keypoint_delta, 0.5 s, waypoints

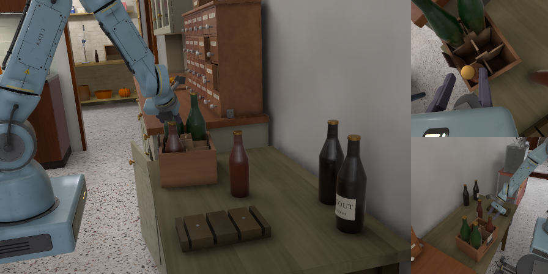R -104 249 1105, 22 72 66, 95 0 -31, 46. Base. Camera 467, -2 27 96, 100 6 0

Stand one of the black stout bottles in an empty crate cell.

R631483421541491507537491476
